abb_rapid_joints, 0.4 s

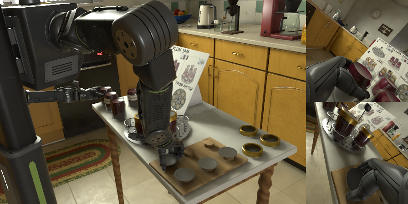R joints 56 107 -129 125 -60 -19 123, 194 -393 22, 0 0 -100, 97 25 0, 52, tips 13 7 105, 18 71 105, 3 71 105, -10 66 102, -23 68 92. L joints -20 27 -7 100 -49 18 153, 437 188 57, 41 -90 -17, -91 -41 0, 57, tips 14 -3 105, 17 -72 105, 3 -73 105, -11 -74 102, -23 -75 91. Torso joints 730. Base. Camera -354 -848 532, 68 62 -39, 65 -75 -7
T_ROB_R: MoveAbsJ [55.6,106.7,-129.3,125.3,-60.4,-19.1,123.3], vmax, fine, tool0;
T_ROB_R: g_MoveTo 52.0;
T_ROB_R: Set_thumb [12.5,6.5,104.5];
T_ROB_R: Set_index [17.8,71.3,105.2];
T_ROB_R: Set_middle [3.5,71.0,105.1];
T_ROB_R: Set_ring [-10.4,66.2,102.4];
T_ROB_R: Set_little [-22.8,68.0,92.0];
T_ROB_L: MoveAbsJ [-20.1,27.1,-6.6,99.9,-49.0,18.3,152.9], vmax, fine, tool0;
T_ROB_L: g_MoveTo 57.1;
T_ROB_L: Set_thumb [13.8,-3.0,105.4];
T_ROB_L: Set_index [16.9,-72.3,105.1];
T_ROB_L: Set_middle [3.0,-73.0,105.2];
T_ROB_L: Set_ring [-11.1,-74.5,102.4];
T_ROB_L: Set_little [-23.1,-74.9,91.3];
Set_torso [729.6];
Set_base [0.0,0.0,0.0];

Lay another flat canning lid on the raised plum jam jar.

T_ROB_R: MoveAbsJ [52.9,110.3,-124.4,128.4,-56.5,-16.7,119.5], vmax, fine, tool0;
T_ROB_R: g_MoveTo 47.7;
T_ROB_R: Set_thumb [12.6,8.5,104.5];
T_ROB_R: Set_index [17.8,68.4,105.3];
T_ROB_R: Set_middle [3.5,71.4,104.9];
T_ROB_R: Set_ring [-10.4,66.3,102.3];
T_ROB_R: Set_little [-22.8,67.6,92.0];
T_ROB_L: MoveAbsJ [-20.4,34.1,-9.7,106.5,-46.8,11.3,156.8], vmax, fine, tool0;
T_ROB_L: g_MoveTo 42.1;
T_ROB_L: Set_thumb [11.5,-44.0,99.4];
T_ROB_L: Set_index [16.7,-47.9,101.2];
T_ROB_L: Set_middle [3.5,-57.8,102.1];
T_ROB_L: Set_ring [-10.6,-66.6,102.2];
T_ROB_L: Set_little [-22.2,-69.4,92.4];
Set_base [0.0,0.1,0.0];
